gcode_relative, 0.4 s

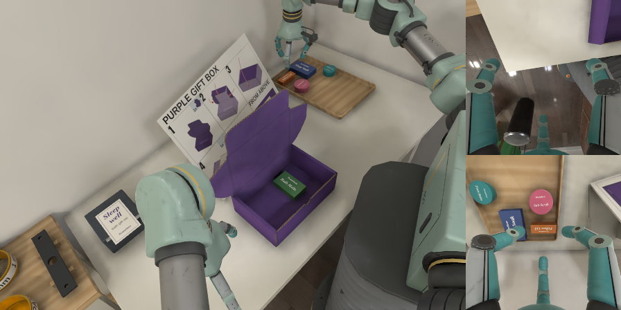R 568 -515 117, 3 -2 -100, 79 62 2, 68, tips 0 -42 146, 36 21 146, -37 21 146. L 419 285 237, 0 0 -100, 0 -100 0, 142, tips 0 82 147, 71 -41 147, -71 -41 147. Base. Camera 225 422 798, 38 -53 -76, -89 -45 -13

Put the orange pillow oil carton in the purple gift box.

T1 G91 G1 X3.0 Y-4.3 Z-9.2 A0.4 B-0.2 C-0.2 S68.5
